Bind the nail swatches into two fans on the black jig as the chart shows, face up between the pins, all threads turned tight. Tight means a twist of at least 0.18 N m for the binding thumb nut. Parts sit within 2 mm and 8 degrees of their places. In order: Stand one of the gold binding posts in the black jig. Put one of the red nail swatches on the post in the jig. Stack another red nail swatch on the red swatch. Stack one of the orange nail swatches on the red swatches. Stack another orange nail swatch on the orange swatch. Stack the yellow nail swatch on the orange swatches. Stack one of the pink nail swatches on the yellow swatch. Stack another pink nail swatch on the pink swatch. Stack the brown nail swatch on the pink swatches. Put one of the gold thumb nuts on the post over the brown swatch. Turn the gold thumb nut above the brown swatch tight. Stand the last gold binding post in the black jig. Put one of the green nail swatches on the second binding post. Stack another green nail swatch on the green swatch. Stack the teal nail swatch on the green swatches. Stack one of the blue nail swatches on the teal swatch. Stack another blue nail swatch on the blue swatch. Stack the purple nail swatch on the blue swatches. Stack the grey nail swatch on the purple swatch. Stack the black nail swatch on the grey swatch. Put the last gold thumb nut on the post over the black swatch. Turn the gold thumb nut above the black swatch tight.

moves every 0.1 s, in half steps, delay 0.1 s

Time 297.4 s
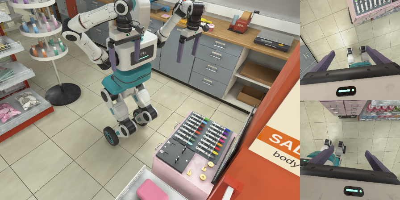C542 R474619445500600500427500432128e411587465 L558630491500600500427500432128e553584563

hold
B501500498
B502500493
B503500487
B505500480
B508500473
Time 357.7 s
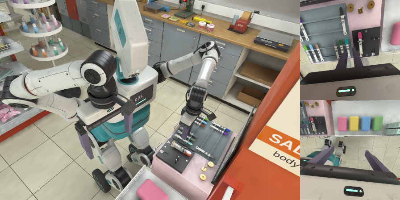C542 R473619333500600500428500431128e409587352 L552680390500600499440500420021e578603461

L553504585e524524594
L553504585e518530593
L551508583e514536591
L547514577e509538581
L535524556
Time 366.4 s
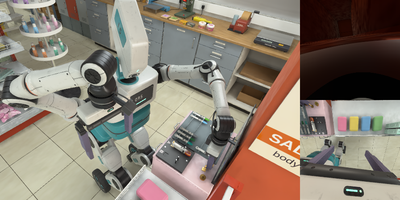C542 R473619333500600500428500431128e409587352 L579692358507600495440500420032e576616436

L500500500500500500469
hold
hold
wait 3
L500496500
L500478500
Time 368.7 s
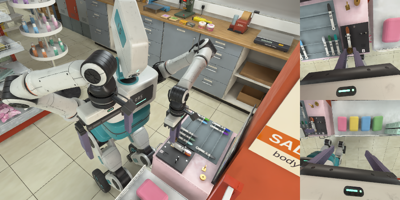C542 R473619333500600500428500431128e410587352 L537680382507600495440500420025e568596450

hold
hold
L500500500
L500504500
L500508500
L500510500
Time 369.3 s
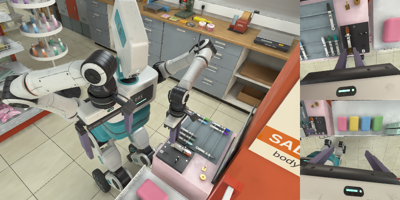C542 R473619333500600500428500431128e410587352 L537680382507600495440500420025e568596450

L500512500
L500512500
L500510500
hold
hold
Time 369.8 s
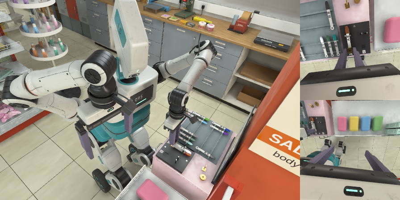C542 R473619333500600500428500431128e410587352 L537683382507600495440500420025e568597449

L500502500500500500510
L500502500500500500508
hold
hold
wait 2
L500502500502500504500
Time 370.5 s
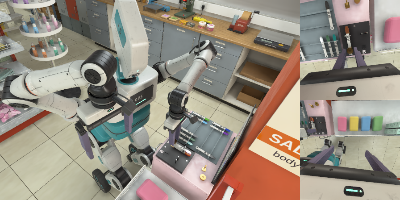C542 R473619333500600500428500431128e410587352 L537683382507600495440500420033e568597449

L500504500509500513500
L500504502509476515500
L500502502503434508500e488486501
L500500500500408502500
L498500500500400498500e466468504
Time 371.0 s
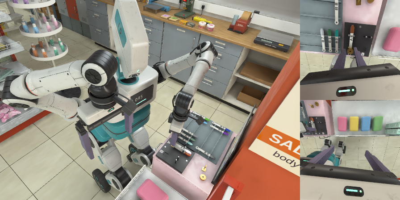C542 R473619333500600500428500431128e409587352 L537684382500600500478500402033e567597448

L500500500500398500500
L500498500500398500500e462468504
L500500500500398500500
L500500500500400500500
L500500500500400500500e476484502
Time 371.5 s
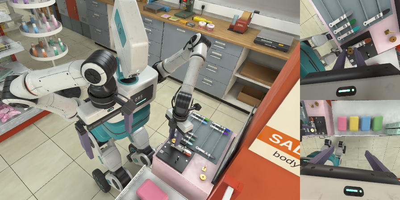C542 R473619333500600500428500431128e410587352 L537684382500600500562500422033e559590449

L500500500500398500500e490494501
L500500500500398500500e500498500
L500500500500398500500e498498500
L500500500500400500500e500500500
L500500500500400500500e498498500
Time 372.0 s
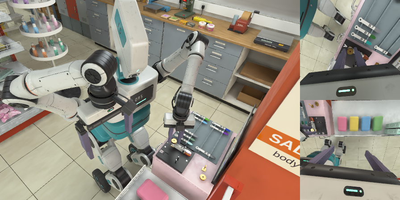C542 R473619333500600500428500431128e409587352 L537684382500600500598500518033e556587449

L500500500500398500500e498498500
L500500500500398498500e500502500
L500500500500398498500e500502500
L500500500500398500500e504502500
L500500500500398500500e500500500
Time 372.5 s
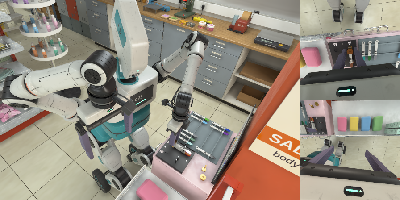C542 R473619333500600500428500431128e409587352 L537684382500600500548500588033e555587449

L500500500500398500500e500500500
L500500500500400500500e498498500
L500500500500400500500e496498500
L500500500500422500500
L500500500500462500500
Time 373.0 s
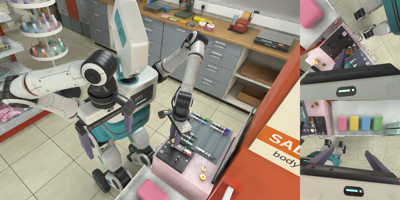C542 R473619333500600500428500431128e409587352 L537684382500600500456500590033e555587449

hold
hold
L500500500500502500467
hold
hold
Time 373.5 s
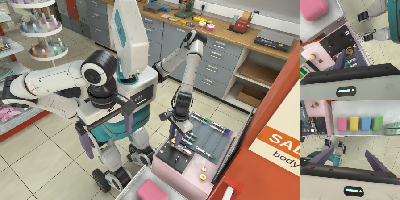C542 R473619333500600500428500431128e410587352 L537684382500600500448500586033e554586449

hold
hold
hold
L500500500500524500500
L500500500500568500500
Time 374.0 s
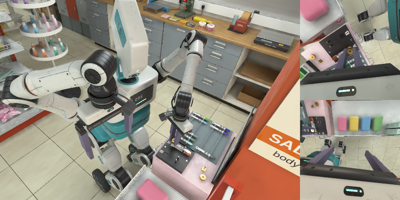C542 R473619333500600500428500431128e410587352 L537684382500600500451500587023e554586449

L500500500500598500500
L500500500500608502500
L500500500500608502500
L500502500500608500500
L500502500500608500500
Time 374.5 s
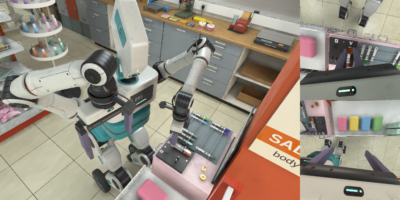C542 R473619333500600500428500431128e410587352 L537684382500600500552500586023e567596448

L500500500500608500500
L500500500500606502500e526530494
L500502500500606502500
L498502500500608500500
L498500500500608500500
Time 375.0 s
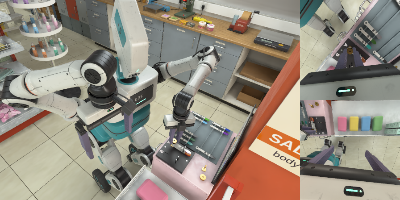C542 R473619333500600500428500431128e409587352 L537684382500600500600500499023e574605446

L500500500500608500500e516528493
L500502500500608502500
L500502500500608502500
L498500500500608500500
L498502500500608500500e509524491
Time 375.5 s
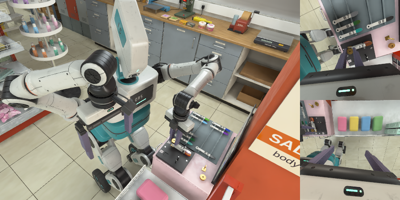C542 R473619333500600500428500431128e409587352 L537684382500600499558500419023e579612445

L498502500502608500500
L500502500502608500500
L500502500500608502500
L500502500500608502500e508522495
L498502500500608500500
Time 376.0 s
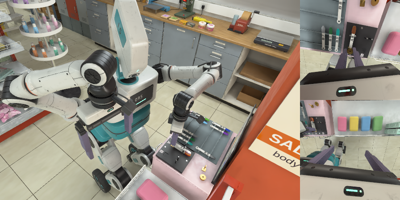C542 R473619333500600500428500431128e409587352 L537684382500600500459500409023e582620443

L498502500500608500500
L500502500500608500500
L500502500500608500500e502520492
L500502500500608500500
L500502500500582500500
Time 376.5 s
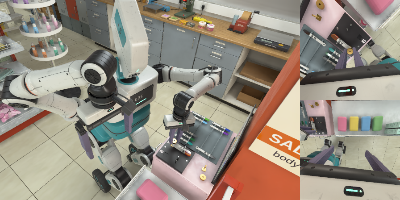C542 R473619333500600500428500431128e409587352 L537684382500600500400500500023e583627441

L500502500500538500500
hold
hold
L500502500500500500510
hold
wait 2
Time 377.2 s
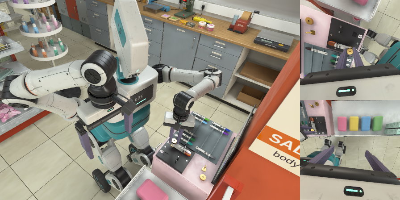C542 R473619333500600500428500431128e409587352 L537684382500600500402500517023e584629440

L500500500500492500500
L500498500500454500500
L500498500500412500500e496478506
L500500500500394500500
L500500500500392500500
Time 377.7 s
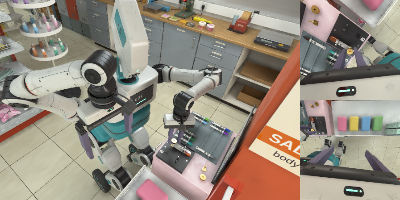C542 R473619333500600500428500431128e409587352 L537684382500600500402500482033e583626441

L500500502500392500500e494474508
L500500500500392500500
L500500500500392500500
L500500500500392502500e492476507
L500498500500392500500
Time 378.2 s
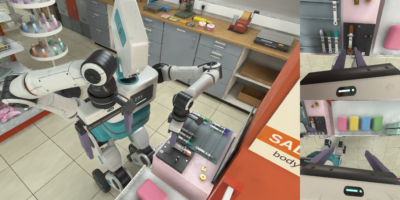C542 R473619333500600500428500431128e409587352 L537684382500600500466500406033e581620443

L500498500500392500500
L498500500500394500500e489472509
L500500500500394500500
L500500500500392500500
L500500500500392500500e485470509
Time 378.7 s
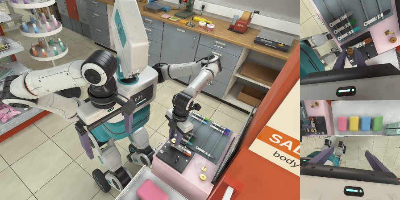C542 R473619333500600500428500431128e409587352 L537684382500600500564500423033e578612445

L500500500500392500500
L500500500498392500500
L500500500498392500500e479468509
L500498500500392500500
L498498500500392500500
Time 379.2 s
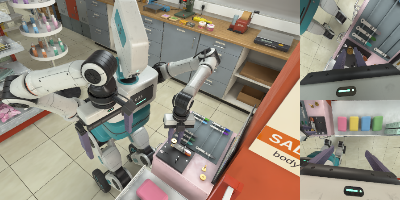C542 R473619333500600500428500431128e409587352 L537684382500600500599500517033e574604447

L500500500500394500500e470466506
L500500500500394500500
L500500500500392500500
L500500500500392500500
L500500500500392500500
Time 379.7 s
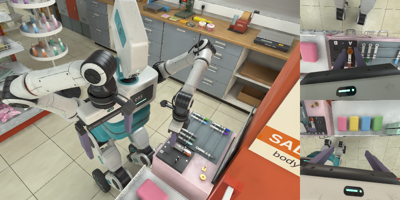C542 R473619333500600500428500431128e410587352 L537684382500600500535500594033e565595449

L500500500500392500500e456466501
L500500500500400500500
L500500500500440500500
L500500500500480500500
L500500500
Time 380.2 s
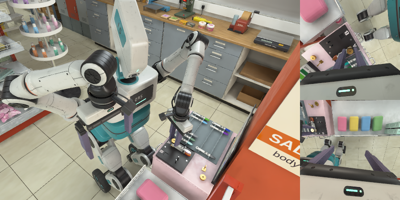C542 R473619333500600500428500431128e409587352 L537684382500600500448500586033e555587449

L500500500500502500467
hold
hold
hold
hold
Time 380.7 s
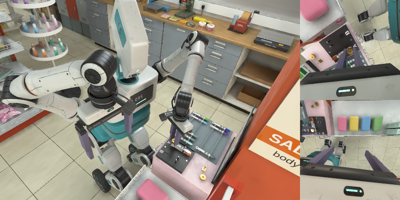C542 R473619333500600500428500431128e409587352 L537684382500600500448500586024e555587449

hold
L500500500500508500500
L500500500500546500500
L500500500500586500500
L500500500500604500500
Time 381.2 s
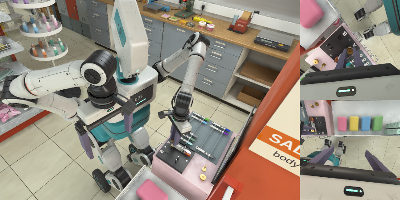C542 R473619333500600500428500431128e409587352 L537684382500600500471500596023e557589449

L500500500500608500500
L500500500500608500500
L500500500500608500500e530530496
L500500500500608502500
L500500500500606502500
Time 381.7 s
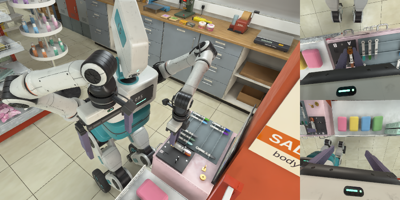C542 R473619333500600500428500431128e409587352 L537684382500600500568500573023e568598448

L500500500500606500500
L500500500500608500500e520530493
L500500500500608500500
L500502500500608502500
L500502500500608502500e518530493
